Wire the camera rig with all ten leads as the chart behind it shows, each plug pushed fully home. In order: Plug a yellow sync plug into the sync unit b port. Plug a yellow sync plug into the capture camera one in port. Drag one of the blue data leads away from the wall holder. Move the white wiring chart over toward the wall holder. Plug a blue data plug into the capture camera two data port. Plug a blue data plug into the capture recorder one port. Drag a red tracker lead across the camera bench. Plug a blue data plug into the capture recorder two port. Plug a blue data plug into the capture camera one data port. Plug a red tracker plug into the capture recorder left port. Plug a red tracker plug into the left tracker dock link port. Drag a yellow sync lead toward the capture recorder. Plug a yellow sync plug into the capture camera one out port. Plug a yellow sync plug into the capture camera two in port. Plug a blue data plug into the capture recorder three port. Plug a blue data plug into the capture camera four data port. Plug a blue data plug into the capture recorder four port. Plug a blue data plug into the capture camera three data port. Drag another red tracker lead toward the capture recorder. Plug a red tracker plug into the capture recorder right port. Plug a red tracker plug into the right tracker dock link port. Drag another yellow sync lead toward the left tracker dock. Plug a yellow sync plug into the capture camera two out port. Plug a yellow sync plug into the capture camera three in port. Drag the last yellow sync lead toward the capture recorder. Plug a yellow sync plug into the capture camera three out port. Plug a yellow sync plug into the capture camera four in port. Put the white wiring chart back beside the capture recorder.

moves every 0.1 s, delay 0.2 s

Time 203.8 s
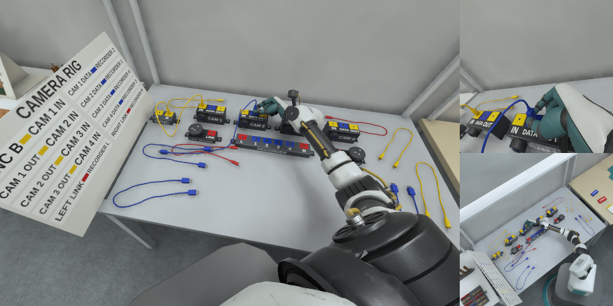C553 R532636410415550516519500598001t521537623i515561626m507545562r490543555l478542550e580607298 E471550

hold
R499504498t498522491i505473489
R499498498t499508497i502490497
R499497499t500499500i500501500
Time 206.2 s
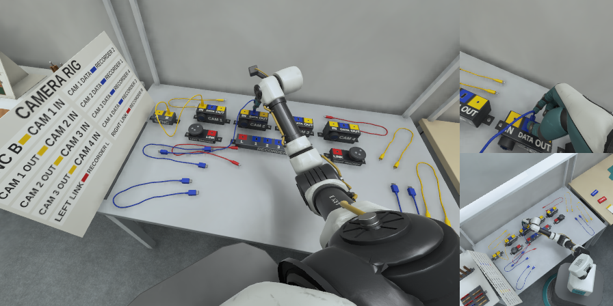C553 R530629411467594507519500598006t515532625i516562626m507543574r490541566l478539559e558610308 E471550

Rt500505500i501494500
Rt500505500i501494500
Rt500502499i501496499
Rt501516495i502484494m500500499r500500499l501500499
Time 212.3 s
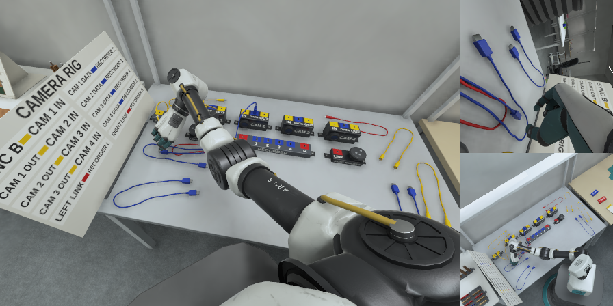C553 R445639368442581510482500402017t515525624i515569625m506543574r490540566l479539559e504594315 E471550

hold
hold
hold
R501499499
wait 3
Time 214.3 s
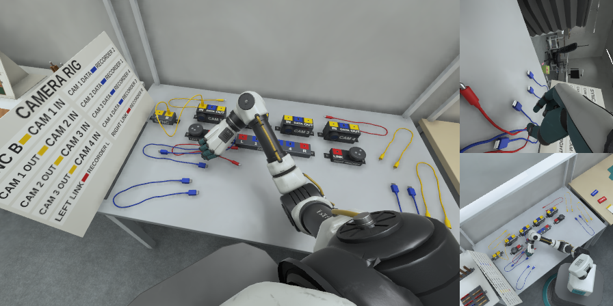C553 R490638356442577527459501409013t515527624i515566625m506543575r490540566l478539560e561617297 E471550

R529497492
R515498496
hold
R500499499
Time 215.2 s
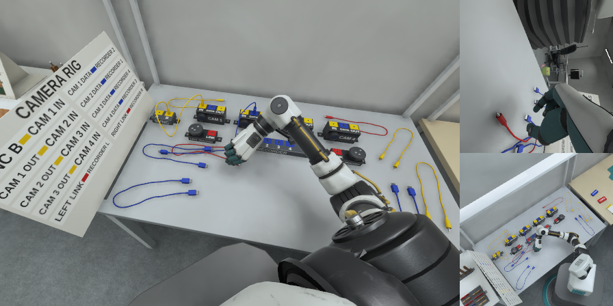C553 R505637352443578526460501408013t515527624i515566625m506543575r490540566l478539560e577610296 E471550

B530531531
B538538539
B542543544
B544544546
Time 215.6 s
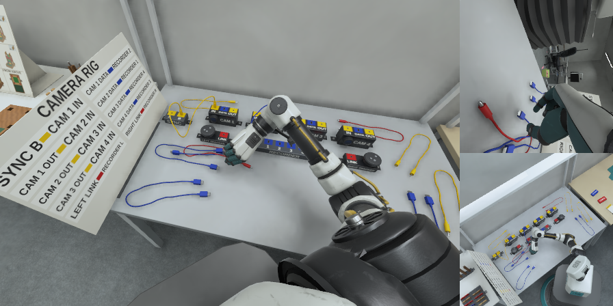C553 R503637352442577526460501408013t515527624i515566625m506543575r490540566l478539560e570610298 E471550

B541542543
B535536537
B526527528
B517517519
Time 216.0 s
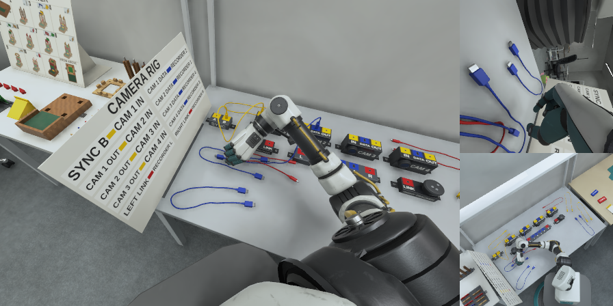C553 R505637352443578526460501408013t515527624i515566625m506543575r490540566l478539560e576610296 E471550

hold
hold
hold
hold
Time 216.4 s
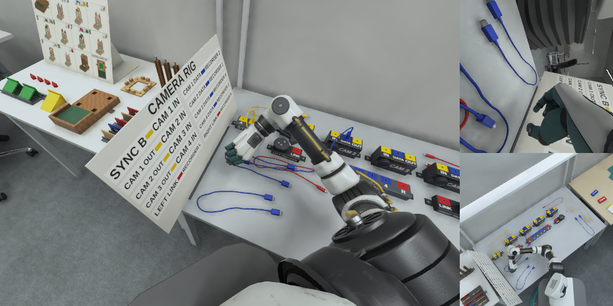C553 R506637352443578526460501408013t515527624i515566625m506543575r490540566l478539560e581609295 E471550

hold
hold
hold
hold
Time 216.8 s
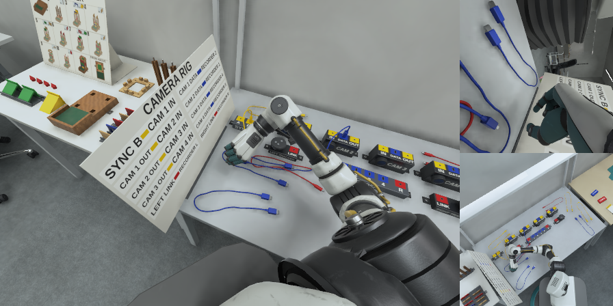C553 R505637352443578526460501408013t515527624i515566625m506543575r490540566l478539560e577610296 E471550

hold
R510499501500496499500
R521500504499492498500
R535501508499488497500
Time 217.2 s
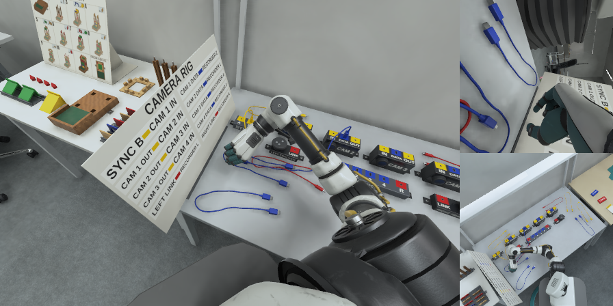C553 R505637352442578526460501408013t515527624i515566625m506543575r490540566l478539560e577609296 E471550

R542502509499486497500
R540502508499487497500
R530501506499489498500
R516500503
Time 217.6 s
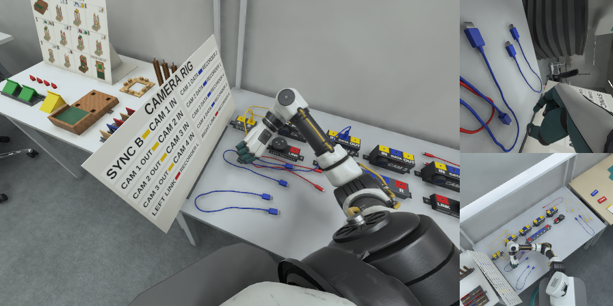C553 R518639355442580516475501403013t515527624i515566625m506543575r490540566l478539560e580604300 E471550

R505499500
hold
hold
R497491499500505500500
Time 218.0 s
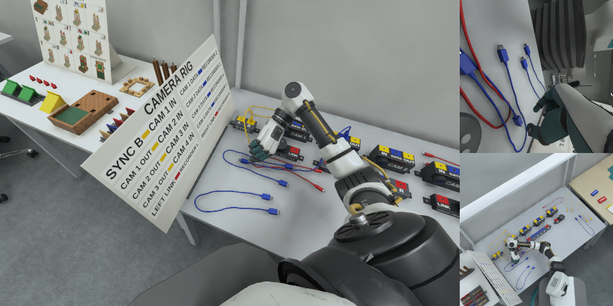C553 R524639356442581510482500402013t515527624i515566625m506543575r490540566l478539560e579603302 E471550

R494487500500509500500
R493494500500512499500
R493506499500511500500
R495508499500507500500
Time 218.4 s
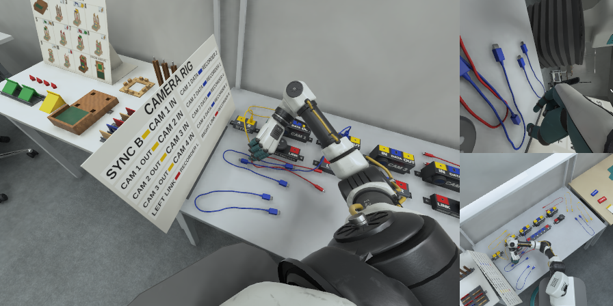C553 R523637356443581515475500403013t515527624i515566625m506543575r490540566l478539560e583601301 E471550

hold
hold
hold
hold
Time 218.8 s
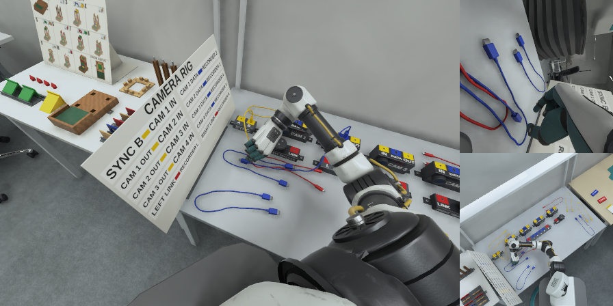C553 R522639357445581519467500406013t515527624i515566625m506543575r490540566l478539560e583602299 E471550

R499504499502500506500
R499510499504501511500t501508498i501492498m500500499r500500499l501500499
R499514499505501514500t500503500i500498500l501500500
R499514500506500515500t501511498i501490498m500500498r500500498l500500499
R498514499506500515500t500498501i499502501m500500501r500500501l500500501
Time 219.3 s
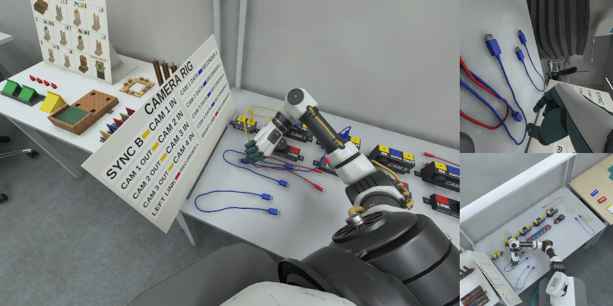C553 R521642357438575522467500406007t515531623i516562624m506543574r490540566l479539559e586602297 E471550

R498514499505500514500t501508498i501492498m500500499r500500499l500500499
R498515499503500510500t499495501i499505501m500500501r500500501l501500500
R499515499
R499513499l500500501
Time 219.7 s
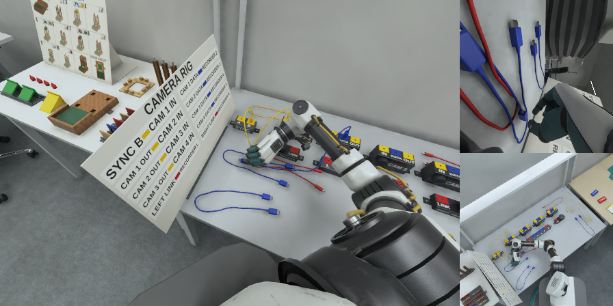C553 R520647357425560527467500406000t516536623i516558624m506543573r490540565l479539559e586603294 E471550

R499510499
R500505499
hold
hold
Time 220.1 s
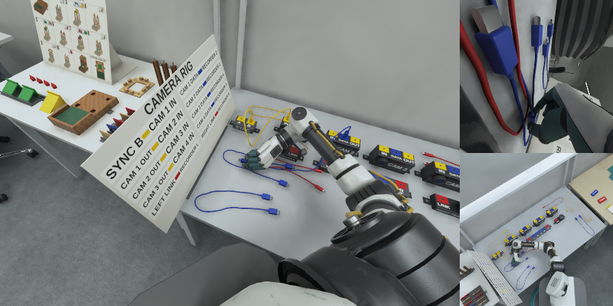C553 R520652357423558527467500406008t515530624i515563625m506543574r490540566l479539560e584606294 E471550

hold
Rt500504500i500496500
hold
Ri501496500
Rt501503500i501495500
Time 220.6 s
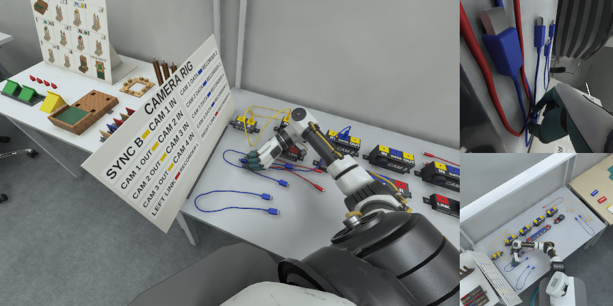C553 R520652357423558527467500406006t515532624i515563625m506543574r490540566l479539560e584606294 E471550

Rt501503500i501495500
Ri501494500
Rt500501500i501495499
Rt501507498i502489496m500500498r500500498l500500498
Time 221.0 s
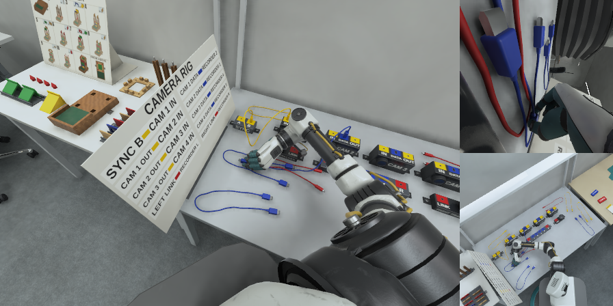C553 R520652357423558527467500406002t515535624i516560626m506543574r490540566l479539560e584606294 E471550

Rt501514495i503484493m500500497r500500497l501500497
Rt502517494i503483493m500500497r500500497
Rm500500497r500500497l501501497
Rm500500497r500500497
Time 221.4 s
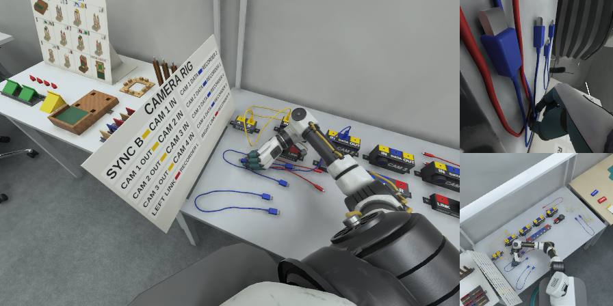C553 R520652357423558527467500406000t515536624i516558625m506544572r490540564l479539557e584606294 E471550

Rm500500497r500500497l501500498
Rm500500497r500500497l500500498
hold
Rm500500497r500501497l500500498
R499498500
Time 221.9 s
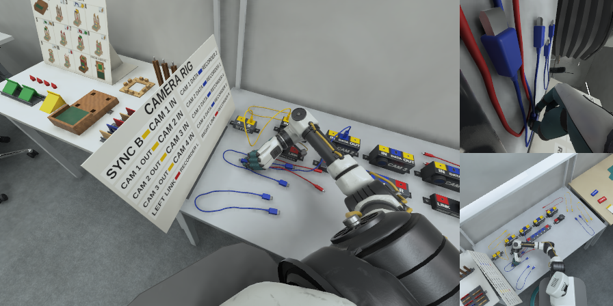C553 R520652357423558527467500406000t515536624i516558625m507544567r490540559l479540554e584606294 E471550

R499496500m500500497l500501498
R499493500
R499490499t501511496i502488496m500501498r499501499
R500487498t500507498i501493498l500501499
R500484498r500502499
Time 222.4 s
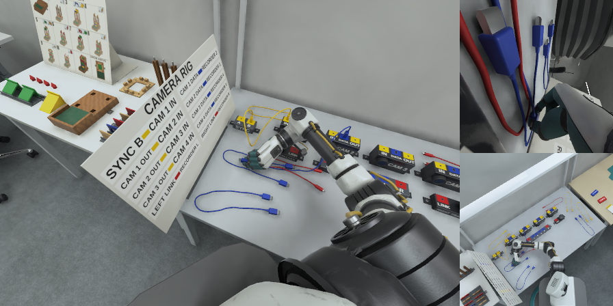C553 R520651357424559527467500406000t515536624i516557625m507544564r490541557l478541551e585605294 E471550

R500485499t501507498l500501500
R499491499r500501500
hold
hold
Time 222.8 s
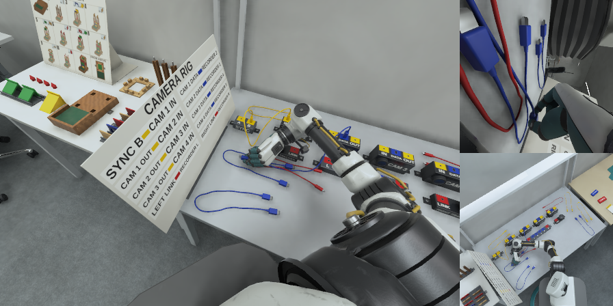C553 R520646357424559527467500406001t515536624i516558626m507545563r490543556l478542551e587602294 E471550

hold
hold
R499489499t501509497i502490497m500500501
R499478499t501512496i502487496
R500466499m499500500
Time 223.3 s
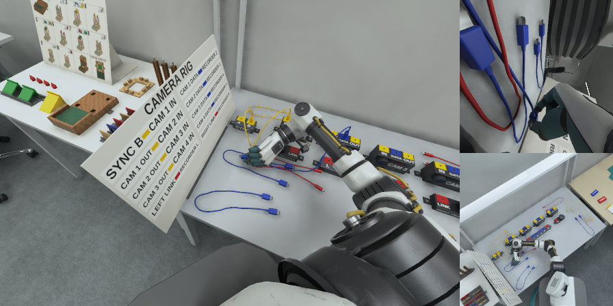C553 R520646357424559527467500406001t515536624i516558626m507545563r490543556l478542551e588602294 E471550

R500461499t501512496m500500499
R500463499i502487495
R499471499
R499483499
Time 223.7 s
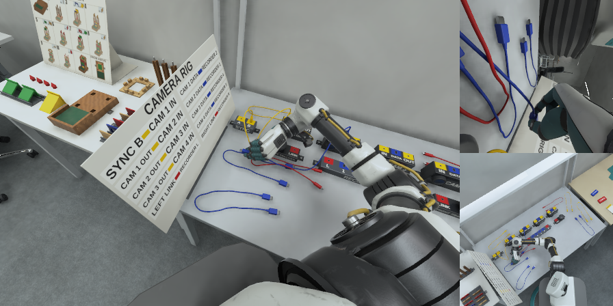C553 R520634357424559527467500406001t515536624i516558626m506545563r490543556l478542551e594593296 E471550

hold
hold
hold
hold
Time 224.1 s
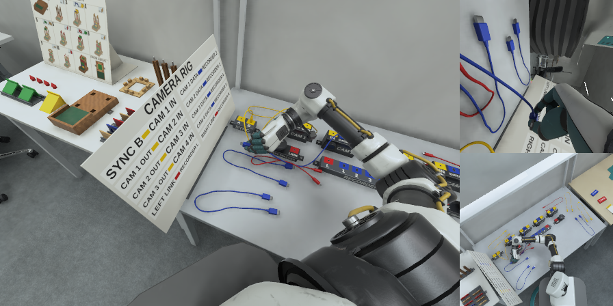C553 R520628357424559527467500406001t515536624i516557626m507545563r490543556l478542551e595591297 E471550

B500500499
B496501491
B488503476
B479505459
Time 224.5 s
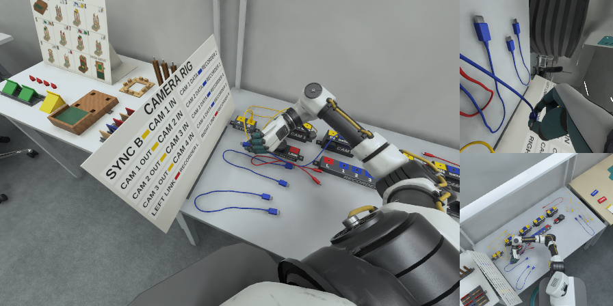C553 R520629357424559527467500406001t515536624i516557626m507545563r490543556l478542551e595591297 E471550

B472507445
B466509434
B464510430
B464510428
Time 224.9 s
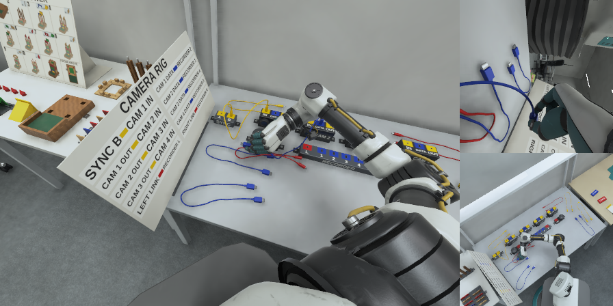C553 R520628356424559527467500406001t515536624i516557626m507545563r490543556l478542551e596590296 E471550

B467509433
B472507443
B479505457
B488503475
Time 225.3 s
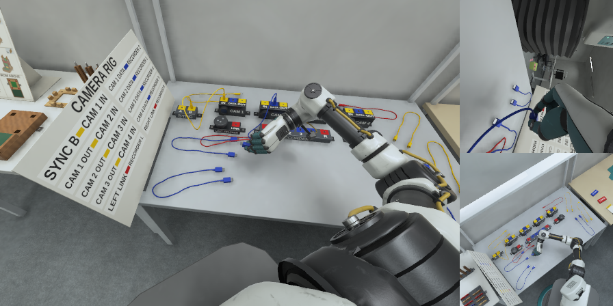C553 R519628357423558527467500406001t515536624i516557626m507545563r490543556l478542551e595591298 E471550

hold
hold
hold
hold
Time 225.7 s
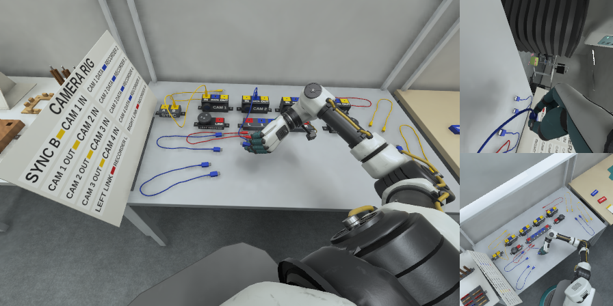C553 R520628358423558527467500406001t515536624i516557626m507545563r490543556l478542551e595591298 E471550

Rt502513496i502488496
hold
hold
hold
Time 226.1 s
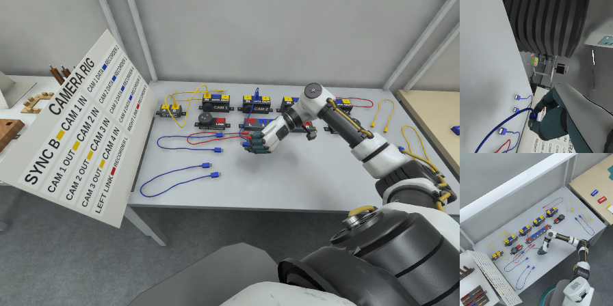C553 R520629357424559527467500406000t515536624i516558626m507545563r490543556l478542551e595591297 E471550

hold
R500498501497504496500
R500497503494508492500
R500496506490514487500
R500496508487518484500
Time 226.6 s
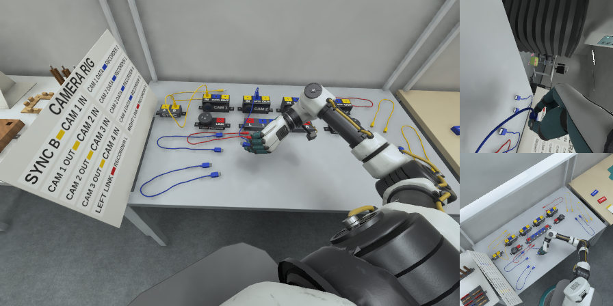C553 R520629357426561528464499407000t515536624i516558626m507545563r490543556l478542551e596590297 E471550

R500496510484522482500
R501497511483525481500
R501497512483527481500
R500498512484528482500
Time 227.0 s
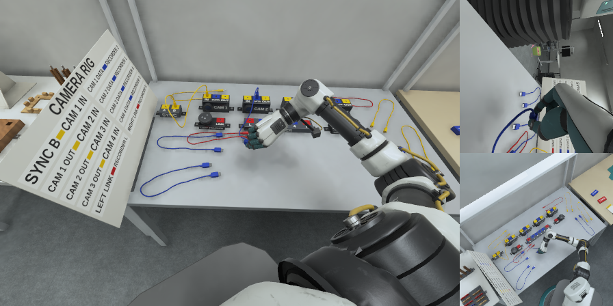C553 R521629361448580530442493419000t515536624i516558626m507545563r490543556l478542551e594591298 E471550

R500498513484529483500
R501498513484531484500
R501498513485532485500
R501498513486532486500t502514495i502486495
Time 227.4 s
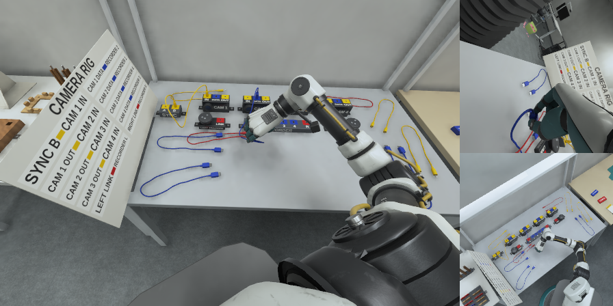C553 R523629366479595524415494448000t515536624i516558626m507545563r490543556l478542551e586597301 E471550

R501498513487533487500t503517494i503483494
R502498514488534488500t502514495i502486495r500501499
R503499514489535488500t503517494i503483494
R503499514489535489500t502515495i502485495
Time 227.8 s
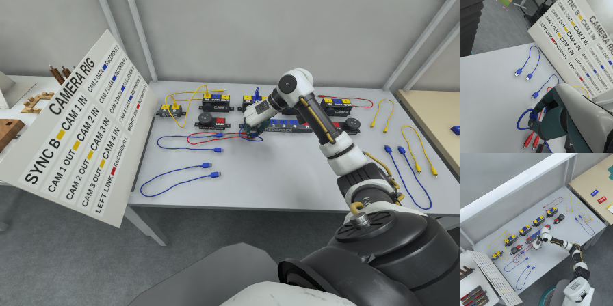C553 R525629371504600509401505488000t515536624i516558626m507545563r490543556l478542551e577603304 E471550

R503499513490536490500t503517494i503483494
R504499513492536491500t502515495i502485494
R504500513493536492500t502516494i503483493
R505500513494537492500t502514495i503485494
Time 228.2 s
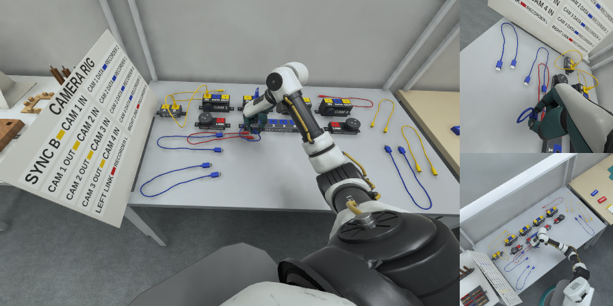C553 R527629376517598489407519532000t515536624i516558626m507545563r490544556l478542551e567607307 E471550

R505499513495537493500t502517494i503483494
R505499513497537494500t503519492i504481492
R505499513498537495500t503522491i504478490
R506499512499537495500t503519492i502479491
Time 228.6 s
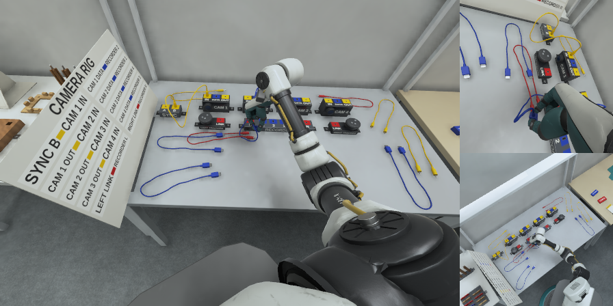C553 R529630381516595472435531569000t515536624i517558626m507545563r490544556l478542551e559608309 E471550

R506498512501537495500t504521492i502478490
R506499511502537496500t505524490i505475489
R506499511504536497500t505526488i506473487
R506499511505536498500t504523490i505476489
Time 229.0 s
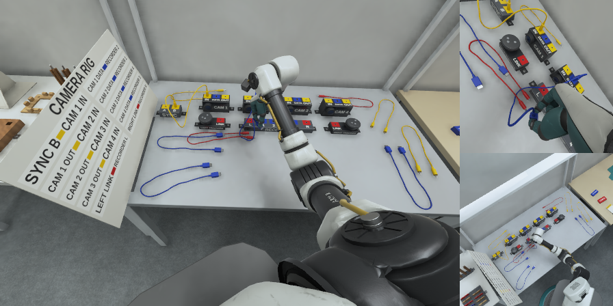C553 R531630386506594465478535591000t515537624i516558626m507545563r490544556l478542551e552609310 E471550

R506498511506536498500t503515495i503484494l500500499
R506498510507536498500t502511496i502487495
R506499509509536498500
R505499509511535499500t502513495i502486495l501500500
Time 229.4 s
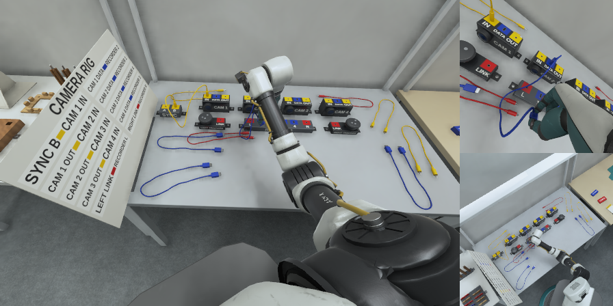C553 R533630391493596472524529593000t515537624i516558626m507545563r490544556l478542551e547610310 E471550

R505499508512535500500t502512496i502488496
R505499508513533500500t502514495i502486495
R505499508515533500500t502512496i502487495
R505500508517532500500t502514496i502486495
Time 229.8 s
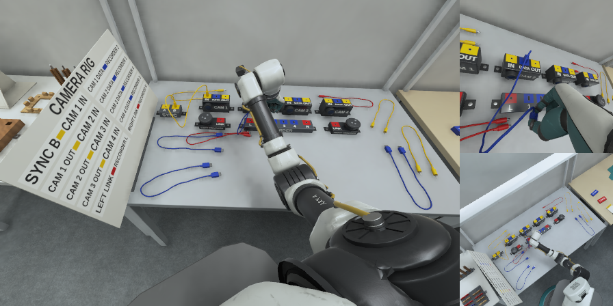C553 R535631395484598491564517575000t515536624i516558626m507545563r490544555l478542550e543612309 E471550

R504499508518532501500t502512496i502487496
R504500508519530501500
R504499508521529502500
R503501508522528502500i502487495
